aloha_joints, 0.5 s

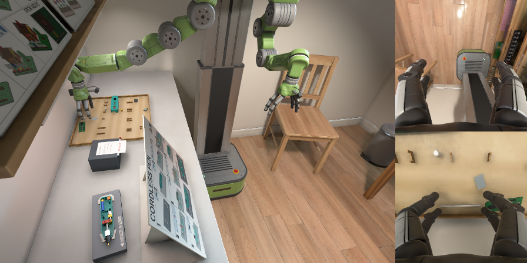R joints 93 57 -7 34 148 102 54, 47 -793 33, 1 0 -100, 100 1 1, 83, tips 19 -49 147, 18 50 147, -18 49 147, -18 -50 147. L joints -5 -55 85 86 112 158 -153, 348 172 145, 0 0 -100, 0 -100 0, 126, tips 18 74 147, 18 -74 147, -18 -74 147, -18 74 147. Torso joints 732. Base. Camera 1145 -476 734, -75 21 -63, 23 97 5
[-0.088, -0.951, 1.479, 1.502, 1.949, 2.750, -2.676, 1.00, 0.018, 0.074, 0.147, 0.018, -0.074, 0.147, -0.018, -0.074, 0.147, -0.018, 0.074, 0.147, 1.630, 0.999, -0.114, 0.597, 2.591, 1.788, 0.943, 0.66, 0.019, -0.049, 0.147, 0.018, 0.050, 0.147, -0.018, 0.049, 0.147, -0.018, -0.050, 0.147, 0.732, 0.000, 0.000, 0.000]

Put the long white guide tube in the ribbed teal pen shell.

[-0.088, -0.951, 1.478, 1.502, 1.950, 2.750, -2.676, 1.00, 0.018, 0.074, 0.147, 0.018, -0.074, 0.147, -0.018, -0.074, 0.147, -0.018, 0.074, 0.147, 1.633, 0.988, -0.120, 0.600, 2.602, 1.754, 0.947, 0.66, 0.019, -0.049, 0.147, 0.018, 0.050, 0.147, -0.018, 0.050, 0.147, -0.018, -0.050, 0.147, 0.732, 0.000, 0.000, 0.000]
